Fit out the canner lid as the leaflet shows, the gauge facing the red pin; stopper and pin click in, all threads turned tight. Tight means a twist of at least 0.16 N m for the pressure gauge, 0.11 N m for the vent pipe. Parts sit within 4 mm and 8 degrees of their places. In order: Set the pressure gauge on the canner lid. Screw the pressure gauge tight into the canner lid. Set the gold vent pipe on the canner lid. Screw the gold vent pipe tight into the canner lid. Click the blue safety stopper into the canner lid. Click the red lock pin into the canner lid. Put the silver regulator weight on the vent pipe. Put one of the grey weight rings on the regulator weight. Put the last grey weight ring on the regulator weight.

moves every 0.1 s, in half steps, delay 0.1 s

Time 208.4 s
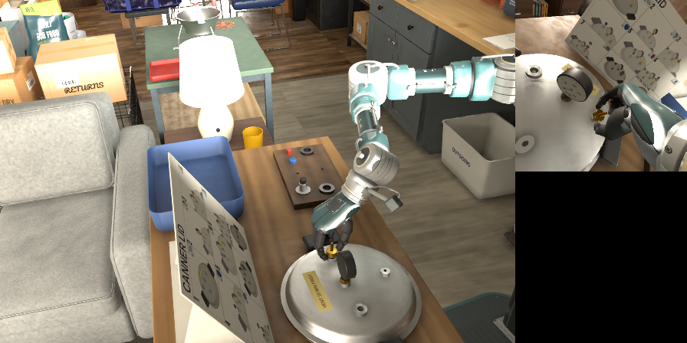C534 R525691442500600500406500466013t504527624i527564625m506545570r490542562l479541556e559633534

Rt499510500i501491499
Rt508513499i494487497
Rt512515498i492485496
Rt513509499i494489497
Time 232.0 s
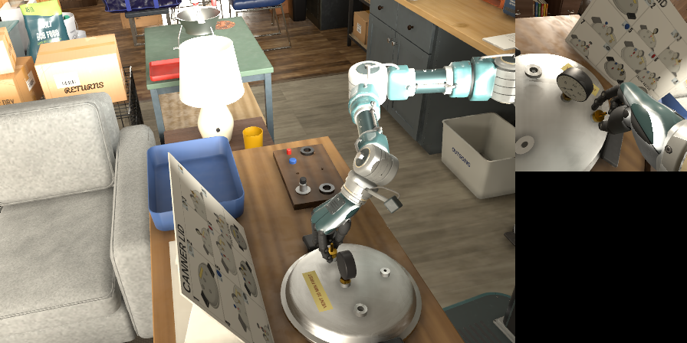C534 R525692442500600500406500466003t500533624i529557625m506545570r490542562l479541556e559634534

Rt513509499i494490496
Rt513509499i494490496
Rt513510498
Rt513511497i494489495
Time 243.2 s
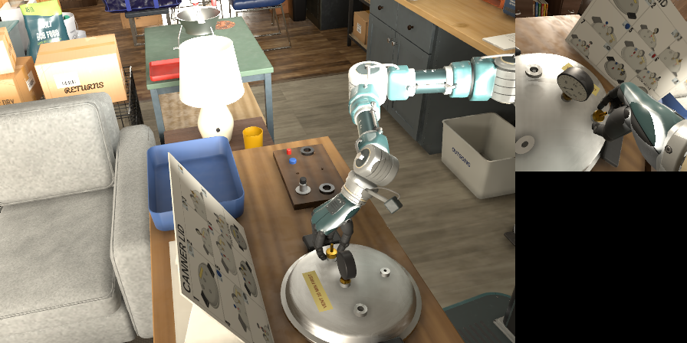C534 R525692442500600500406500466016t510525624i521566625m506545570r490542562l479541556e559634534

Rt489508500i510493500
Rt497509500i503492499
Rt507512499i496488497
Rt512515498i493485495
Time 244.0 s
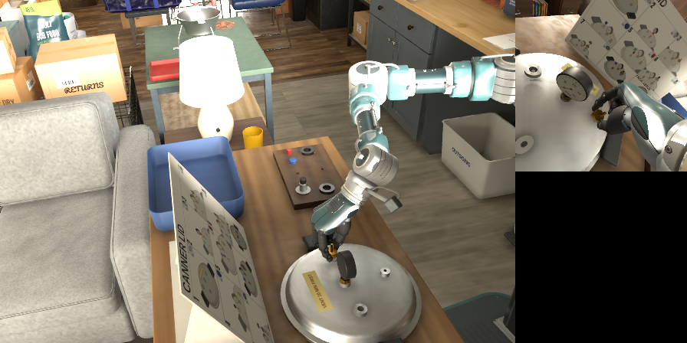C534 R525692443500600500406500466004t504532625i528557626m506545570r490542562l479541556e559634534

Rt513512496i493489494
Rt513514495
Rt512516495i495487495
Rt511516495
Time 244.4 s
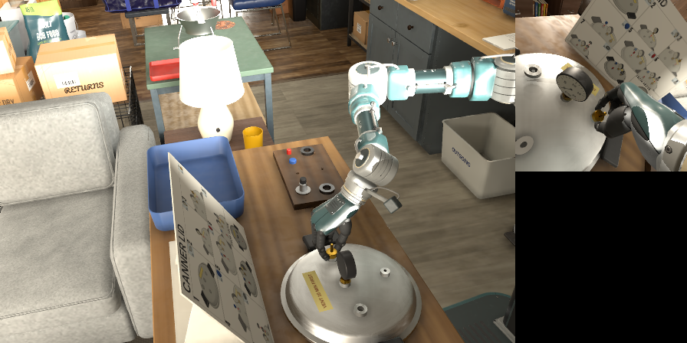C534 R525692442500600500406500466009t509528624i521561625m506545570r490542562l479541556e559634534

Ri498486495
Rt503500499i498501499
Rt501497499i499504499
Rt501496500i500505500
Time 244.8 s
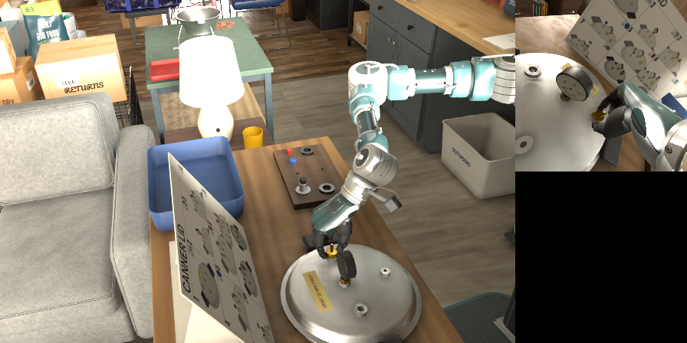C534 R525692443500600500406500466013t514527624i516563625m506545570r490542562l479541556e559634534

Rt497498500i503503500
Rt491501500i509500500
Rt486505500i513496500
Rt486507500i512493500
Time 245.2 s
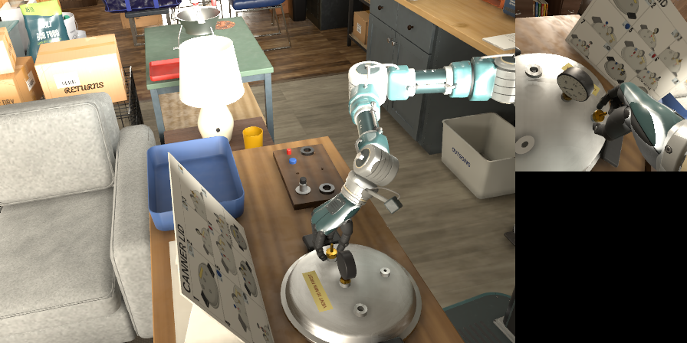C534 R525692442500600500406500466015t506526624i524566625m506545570r490542562l479541556e559634534

Rt494508500i506492500
Rt503511499i498489498
Rt511514498i493486496
Rt512515497i493486495
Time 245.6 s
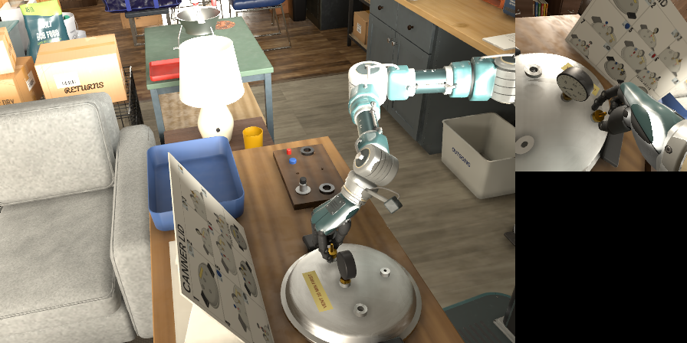C534 R525692442500600500406500466002t501534624i529556625m506545570r490542562l479541556e559634534

Rt513509499i494490497
Ri494490496
Rt513510498i493490496
Rt513511497i494489495
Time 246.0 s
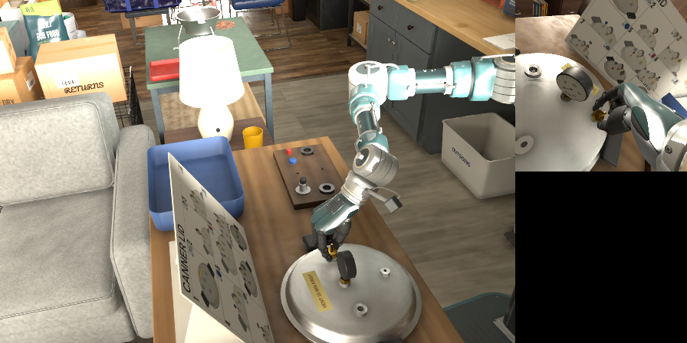C534 R525692442500600500406500466005t504531625i526558626m506545570r490542562l479541556e559634534

Rt513513496i494489495
Rt513514495i495488494
Rt512516495i495487495
Rt511517495
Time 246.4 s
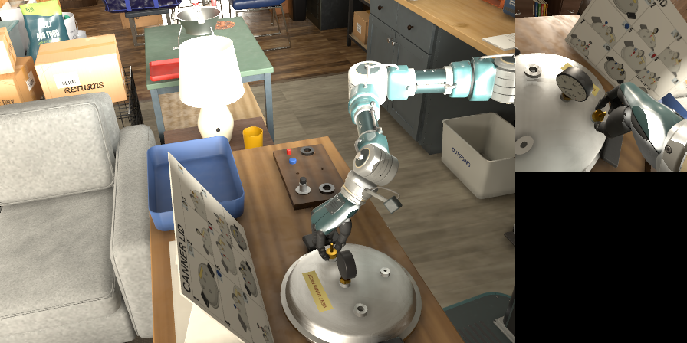C534 R525692442500600500406500466010t511528625i519562625m506545570r490542562l479541556e559634534

hold
Rt502499499i499503499
Rt501496499i500505500
Rt498496499i501505500
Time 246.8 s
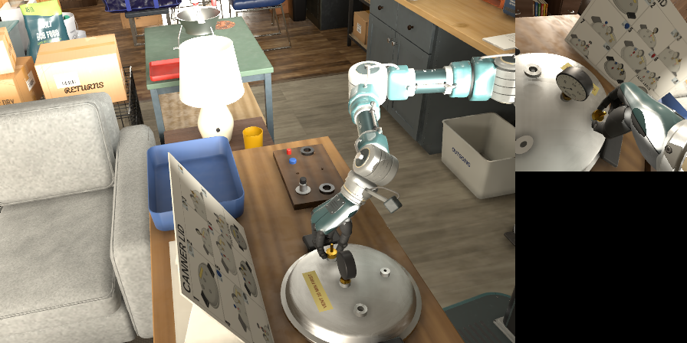C534 R525692442500600500406500466014t515526624i516565625m506545570r490542562l479541556e559634534

Rt493499500i506502500
Rt488503500i512497500
Rt486507500i513493500
Rt491508500i509492500
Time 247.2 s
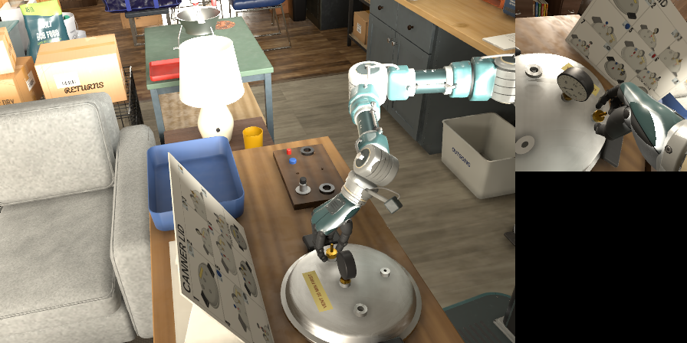C534 R525692442500600500406500466014t506526624i525565626m506545570r490542562l479541556e559634534

R503500500t499510500i501491499
Rt508513499i495487497
Rt512514498i492485495
Rt513509499i493490496
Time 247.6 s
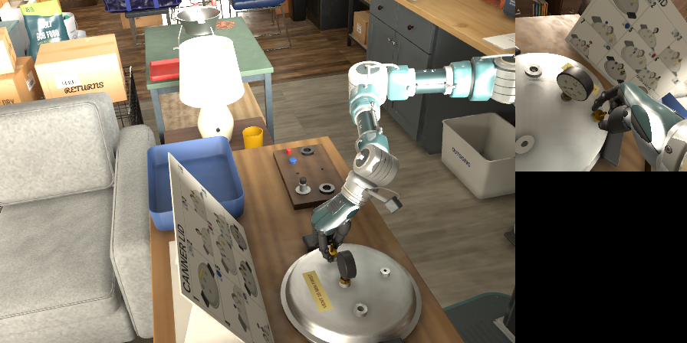C534 R525692443500600500406500466001t501534624i529556625m506545570r490542562l479541556e559634534

Rt513509499
Rt513510498
Rt514511497i495489495
Rt514512496i494489495
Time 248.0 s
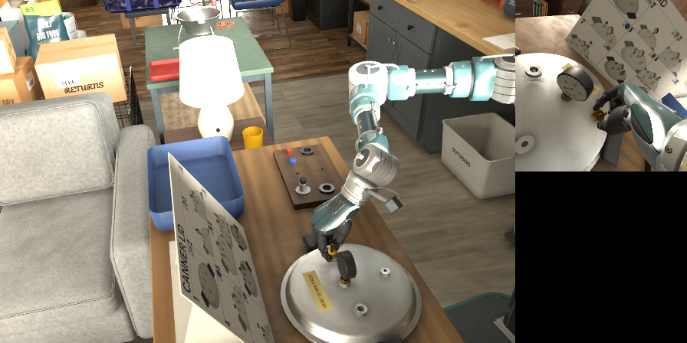C534 R525692442500600500406500466005t504532624i525558626m506545570r490542562l479541556e559634534

Rt514513496
Rt515514496i495487495
Rt515515496i496487495
hold
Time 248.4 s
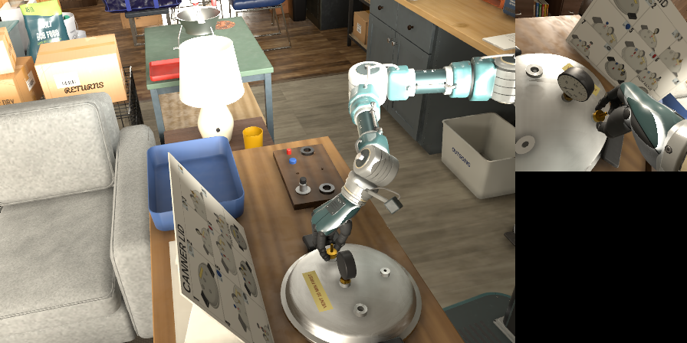C534 R525692442500600500406500466008t505530624i520561626m506545570r490542562l479541556e559634534

Rt510513496i498488495
Rt509504498i499497498
Rt509496500i499505500
Rt507495500i500505500
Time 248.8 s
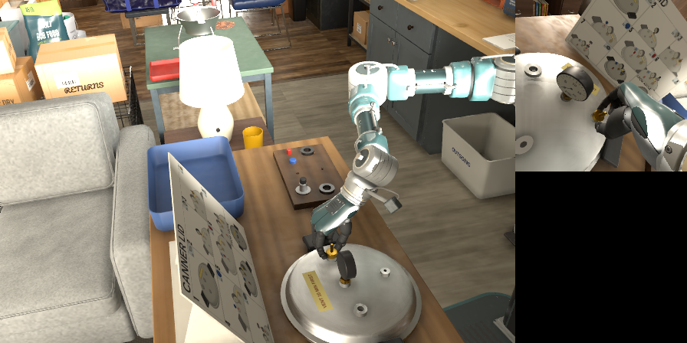C534 R525692443500600500406500466012t511527623i516564625m506545570r490542562l479541556e559634534

hold
hold
hold
hold
Rm500499501
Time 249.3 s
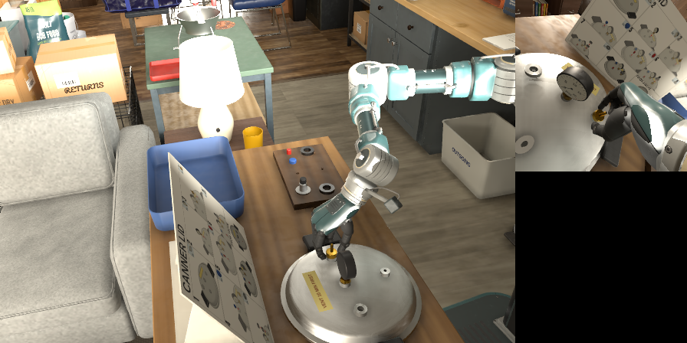C534 R525692442500600500406500466017t515524624i516567625m506545570r490542562l479541556e559634534

Rt500501501i499502500m500499504r500499503l500500502
Rm500499504r500498504
Ri499498500m500499503l500498503
Rt500505500i500496500
Rt500505500l500499501
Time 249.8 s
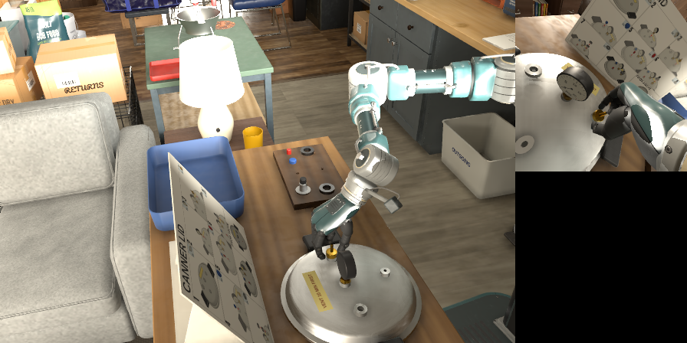C534 R525692442500600500406500466016t515525624i515568625m506543574r490540566l479539559e559634534

Rt500505500i500495500
Rt500499500i500496500
Rt500502500i500499500
Rt501512497i502490497m500500499r500501498l501500499
Rt502523493i503482493m500500497r500500497l501500497
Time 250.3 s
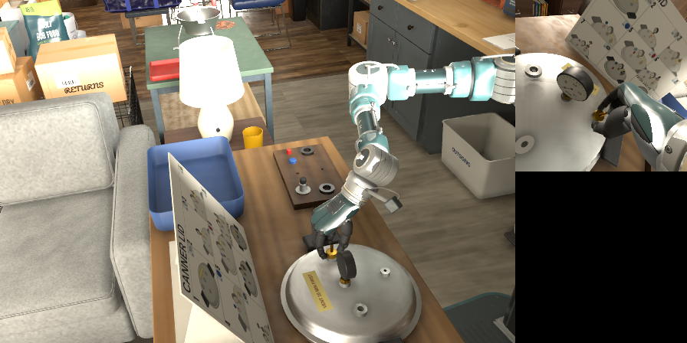C534 R525692442500600500406500466011t515527625i515564625m506543574r490540566l479539559e559634534

Rt503527490i504477490r500500497
Ri504477491m500500497r500500497l501500497
Rt503526490i504477491m500500497r500500497l501500498
R501498499500506500500m500500497r500500497l500500498
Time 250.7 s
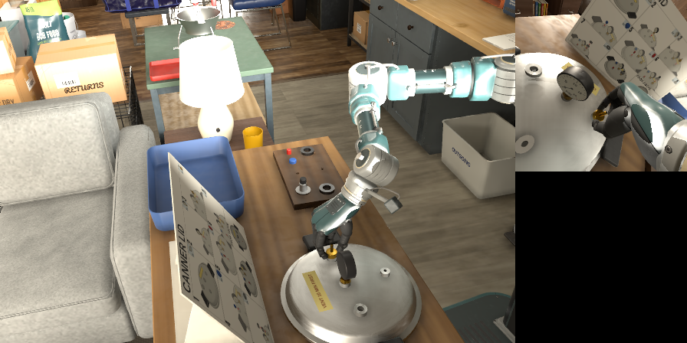C534 R525692443500600500406500466009t515529624i516563625m507543570r490540562l479539556e559634534

R501498499500514500500m500500497r500500497l500500498
R501498499501524501500
R500498500501532501500t504526491m500500497r500501497l500501498
R500498500500538500500e496496469
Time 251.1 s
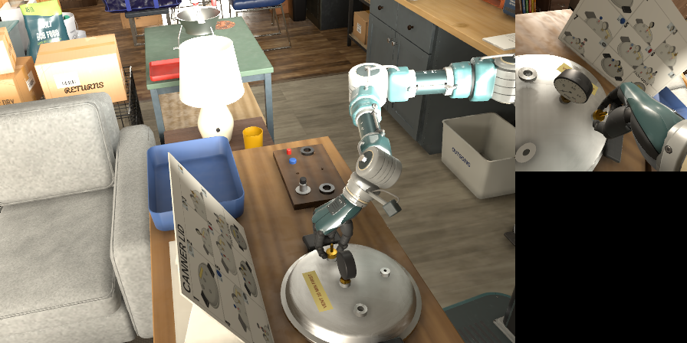C534 R525692442500600500402500480009t513529624i515563625m507544567r491540559l479539553e559634531

R501498501500538500500t506526491m500500497l500501498
R501498501500534500500m500501498r499501499l500501499
R500498503501528501500t509526491m500501498r499501499l500501499
hold
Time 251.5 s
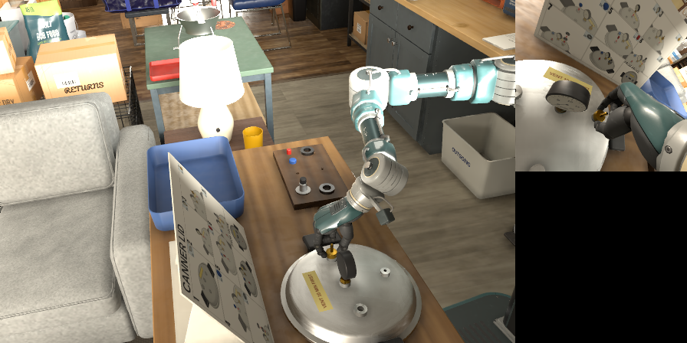C534 R525692442500600500400500502009t510529624i515562625m507544564r490541557l478541552e558634525

hold
R503498503500502500500t511525491i504479492r500501499l500501499
Rt505513497i501490497
R501496501t499500500i499500500r500500501l500499500
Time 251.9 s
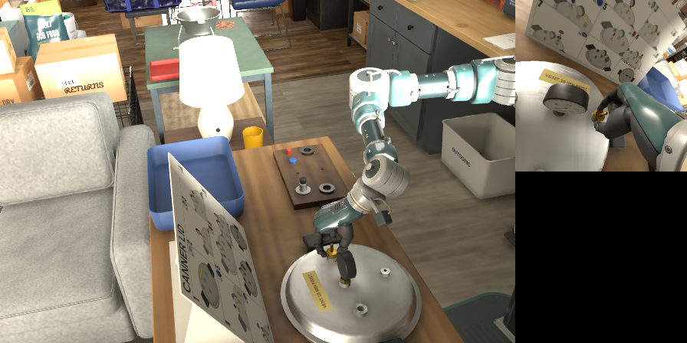C534 R525692442500600500400500505010t511529624i517563625m507545563r490542556l478542551e558634525

Rt499499500i499501500r500499501l500499501
R503496500t500499500i500501500
R503490500t500499500i500502500
R503480497t500497500i500503500
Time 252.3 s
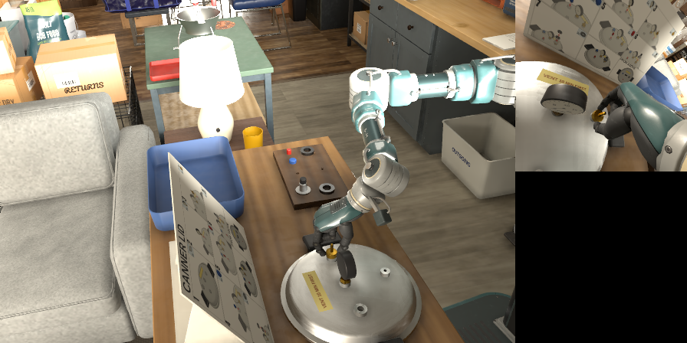C534 R525692443500600500400500506013t510527624i516565625m507545563r490541557l478541552e558634525

R503468497t502494500i499507500m500499505r500500503l501499502
R504462498t504496500i500505500m500498507r500499504l501497503
R503466500m500499507l501499505
R503476500t503500500i500501500m499500506
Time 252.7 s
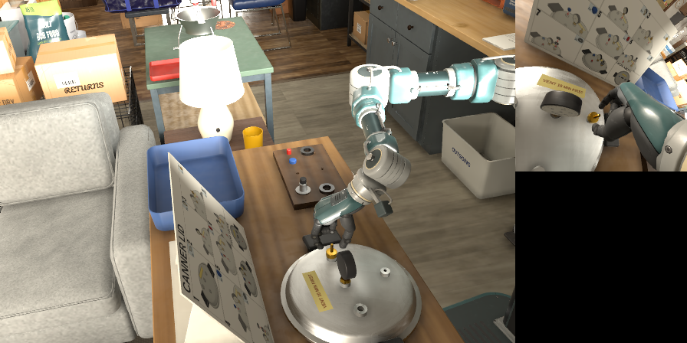C534 R525685443500600500400500505020t513522624i515571625m507543569r490540561l479539555e558631525

R501488499r500500502l500500502
Rr500500502l500500502
Rm500501502r500500502
Rr500500502l501500502
Rr500500502
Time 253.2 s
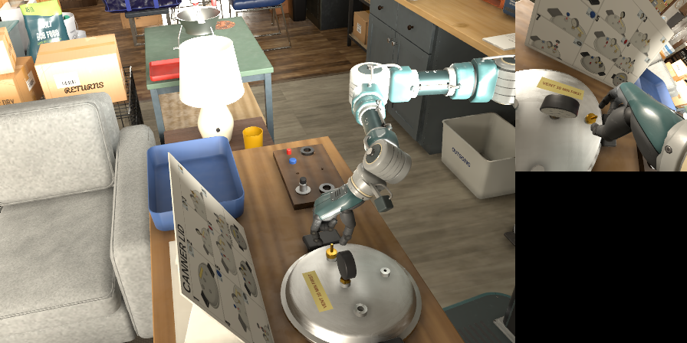C534 R525684443500600500400500505021t515522624i515572625m506544574r490540564l479539559e558631525

Rt500499500i500502500m500500501
Rt500492502i501510502m499501512
Rt500480502i503521502m499509532r500500501
Rt501472499i507528499m498537546
Rt501475497i506522497m501559537
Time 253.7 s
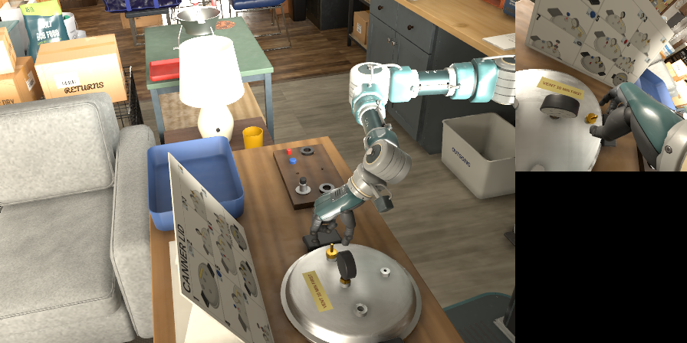C534 R525684443500600500400500505044t514508627i517588628m505547598r490540565l479539559e558631525

Ri505513497m501546518
Rm502529502
Rt500498499m501511499
hold
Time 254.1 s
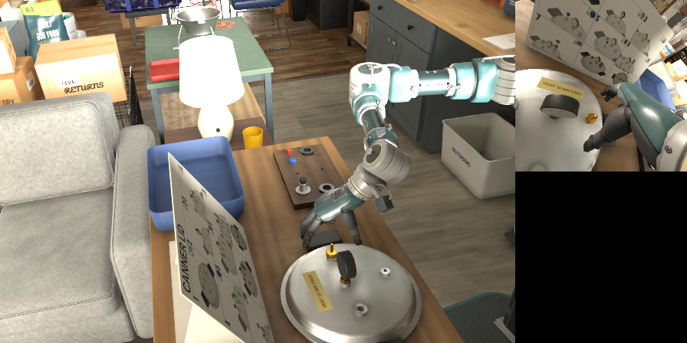C534 R525684443500600500400500505096t515489623i523605624m506602625r490540566l479539559e558631525

R503496500t500505501i500496501m500497500
R503484500t500511501i500489501m500490500
R503468503t500516501i500485501m500487500
R499460528t500514500i500488500m500487500e503476532
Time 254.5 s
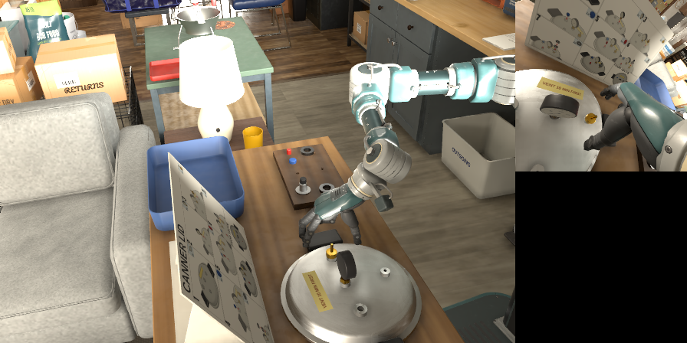C534 R525683443500600500400500505092t515493624i523600625m506601625r490540566l479539559e558630525

R493462561500498500500t499512500i500489500m500488500
R489476593500496500500t499512500i500488500m500488500
R489494605t500508500i500489500m500489500
R488506613500496500500t500505500i500495500m500495500e530502607
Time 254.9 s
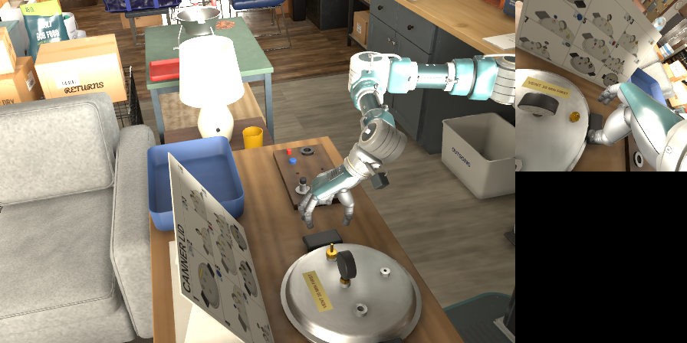C534 R524676453500600500400500504059t515510624i523584625m506585625r490540566l479539559e559627536

R489510611500496500500t500499500i501500500m500499500
R489510611501494499500t500508499i500496499m500497499r500500499
R489510611t500502500i500499500m500498500r500500501
R486508611500496500500t501508499i499495499m500495499r500500499
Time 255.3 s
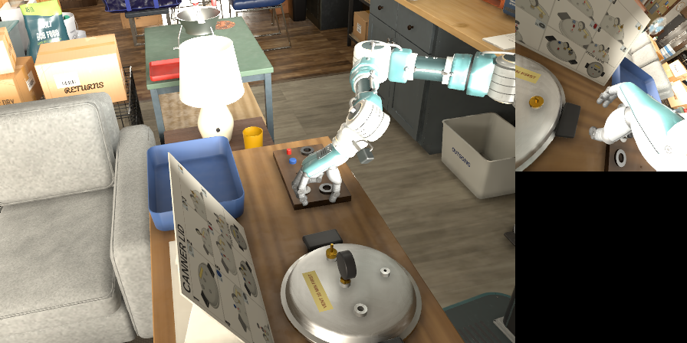C534 R520678479500600500400500500045t515518624i524577625m506578625r490540565l479539559e568628562

R486508611500496500500t500498501i500501501m500500501r500500501e559504590
R488510613501496501500i500501500e563502586
R489510611501496501500e565502577
R489510611500496500500e569506570
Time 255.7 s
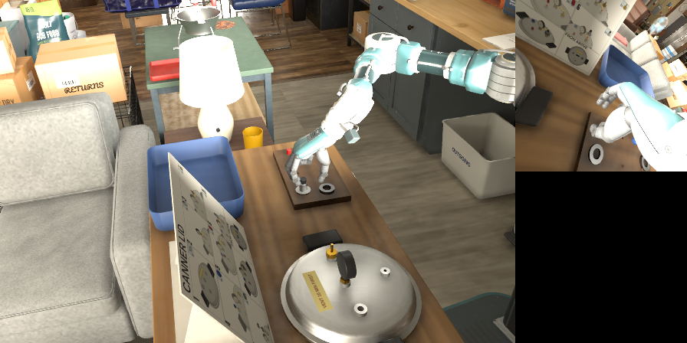C534 R517680501500600500400500498045t515517625i523577625m506577625r490540566l479539559e581629579

R488508613500496500500e567502563
R488510613500496500500
R488510613500496500500
R487514610500496500500
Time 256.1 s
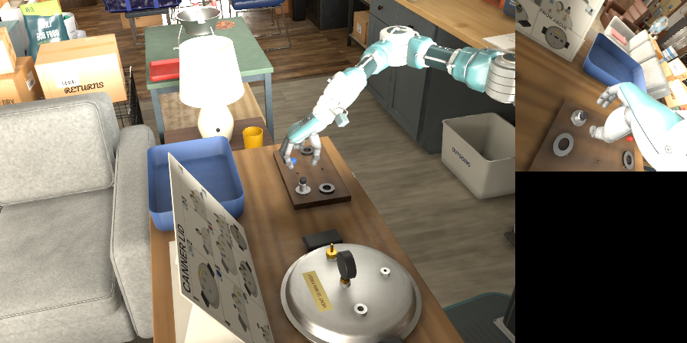C534 R514682524500600500400500495046t515517625i523577625m506577626r490540566l479539559e594629590

R487518607501496501500
R490526595501496501500
R491532578
R496532553
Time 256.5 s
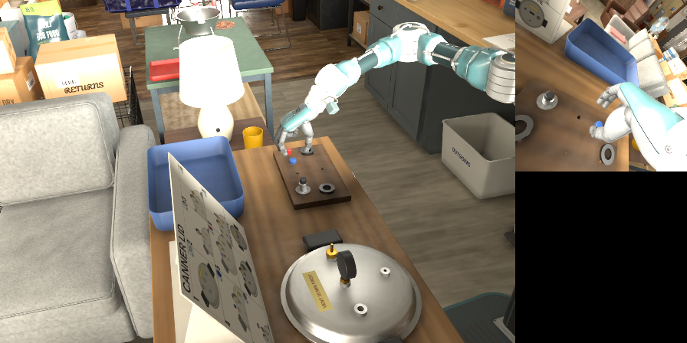C534 R511687544500600500400500492046t515517625i523577625m506577626r490540566l479539559e603630596

R499526528
R502516510500500500500
hold
hold
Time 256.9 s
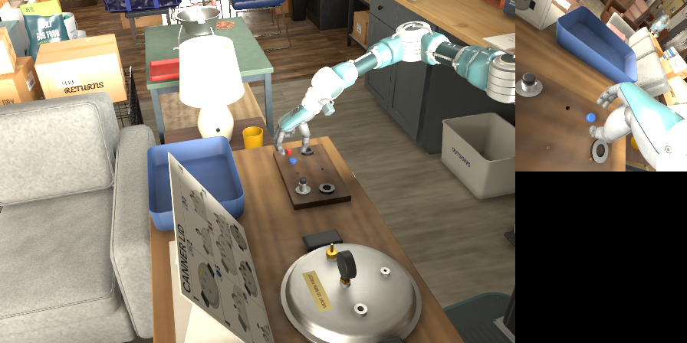C534 R510691550500600500400500492046t515517625i523577625m506577626r490540566l479539559e604630596

hold
R501506499t500506500i500496501m500495500
R501514499
R501526499t500506500i500495500m500494500
R503530500t500505500i500493500m500494500
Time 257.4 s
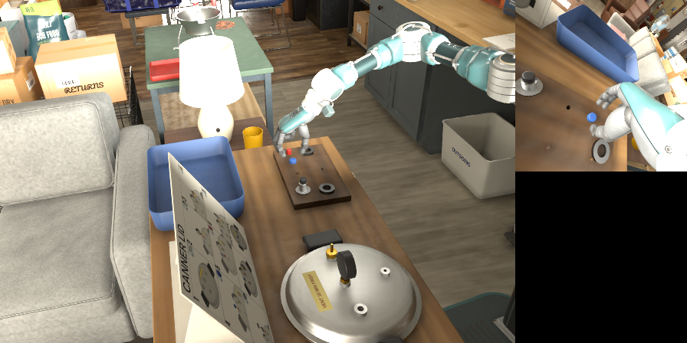C534 R510694550500600500400500492037t515521625i523574626m506573626r490540566l479539559e604631596

R503526500t500505500i500493500m500494500
R501516499t500506500i500494500m500494500
R503508497t500506500i500493500m500494500
Rt500506500i500493500m500494500
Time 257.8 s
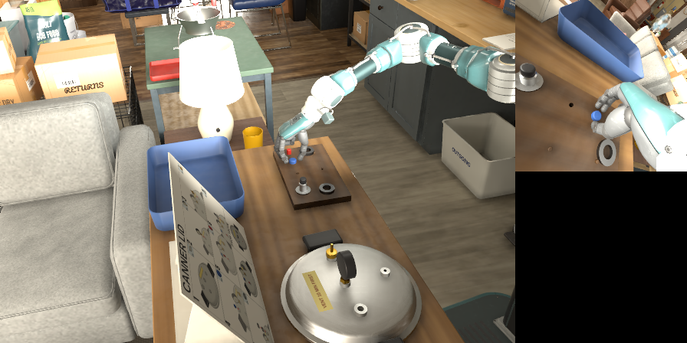C534 R510698550500600500400500492023t515528625i523566626m506566626r490540566l479539559e603631596

Rt500505500i500493500m500494500
Rt500506499i500493499m500494499
Rt500503499i500498499m500498499
R503498500t501510497i499496498m500497498r500500499
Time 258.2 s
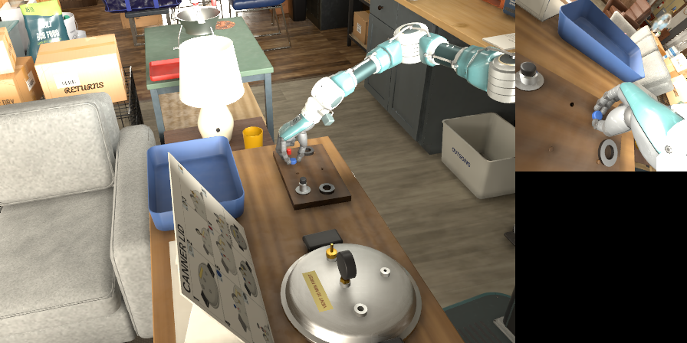C534 R510699550500600500400500492014t515531625i524559626m506560626r490540566l479539559e603631596

Rt501516495i499494498m500494497r500500497l500500498
Rt502519493i498491497m499491496
Rt502518494r500500497l501500497
R501488499i498490497r500500497
